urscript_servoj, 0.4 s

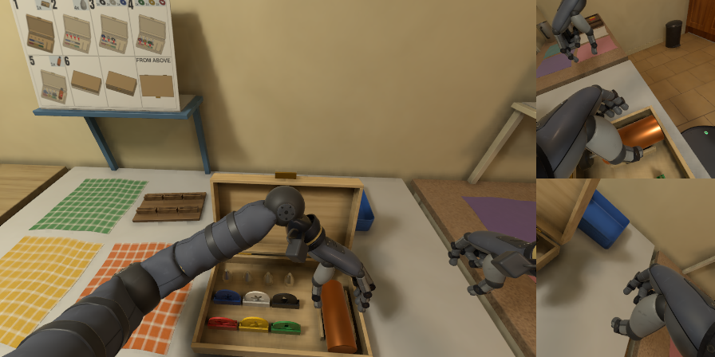R joints 51 106 -57 139 66 -51 47, 383 -371 152, -1 0 -100, 100 0 -1, 27, tips 15 18 124, 15 76 125, 6 44 75, -10 40 66, -22 39 59. L joints 52 7 -59 100 82 -81 -7, 341 -131 110, -38 -4 -92, 4 100 -6, 64, tips 15 -7 125, 20 -86 126, 4 -86 125, -12 -87 121, -27 -89 109. Torso joints 650. Base. Head 1 38. Camera 136 2 574, 79 2 -62, 3 -100 0
servoj([0.8896, 1.8470, -1.0008, 2.4193, 1.1566, -0.8887, 0.8239]) # right
rq_move(184) # right
set_thumb([0.015, 0.018, 0.124]) # right
set_index([0.015, 0.076, 0.125]) # right
set_middle([0.006, 0.044, 0.075]) # right
set_ring([-0.010, 0.040, 0.066]) # right
set_little([-0.022, 0.039, 0.059]) # right
servoj([0.9028, 0.1216, -1.0344, 1.7405, 1.4391, -1.4156, -0.1302]) # left
rq_move(84) # left
set_thumb([0.015, -0.007, 0.125]) # left
set_index([0.020, -0.086, 0.126]) # left
set_middle([0.004, -0.086, 0.125]) # left
set_ring([-0.012, -0.087, 0.121]) # left
set_little([-0.027, -0.089, 0.109]) # left
set_torso([0.650])
set_base([0.000, 0.000, 0.0000])
set_head([0.0260, 0.6669])

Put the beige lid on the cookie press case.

set_index([0.015, 0.075, 0.125]) # right
set_little([-0.021, 0.039, 0.059]) # right
servoj([0.9220, 0.1240, -1.0193, 1.7712, 1.4558, -1.4349, -0.0927]) # left
rq_move(85) # left
set_index([0.020, -0.087, 0.126]) # left
set_little([-0.027, -0.088, 0.109]) # left
